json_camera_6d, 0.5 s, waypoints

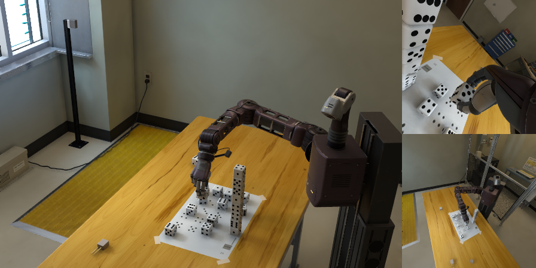R 8 215 1933, -3 88 47, -35 43 -83, 33, tips 13 15 105, 20 60 105, 6 60 105, -8 35 48, -18 35 43. Base. Camera 1261, 2 -88 -47
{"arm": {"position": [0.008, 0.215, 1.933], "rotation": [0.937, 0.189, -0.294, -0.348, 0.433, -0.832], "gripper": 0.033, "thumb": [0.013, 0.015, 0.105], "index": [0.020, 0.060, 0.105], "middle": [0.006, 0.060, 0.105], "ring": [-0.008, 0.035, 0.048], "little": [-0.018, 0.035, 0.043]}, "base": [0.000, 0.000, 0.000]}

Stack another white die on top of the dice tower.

{"arm": {"position": [0.047, 0.123, 1.870], "rotation": [0.943, 0.172, -0.285, -0.333, 0.436, -0.836], "gripper": 0.018, "thumb": [0.014, 0.031, 0.102], "index": [0.019, 0.052, 0.104], "middle": [0.005, 0.052, 0.103], "ring": [-0.009, 0.035, 0.047], "little": [-0.018, 0.034, 0.044]}, "base": [0.000, 0.000, 0.000]}
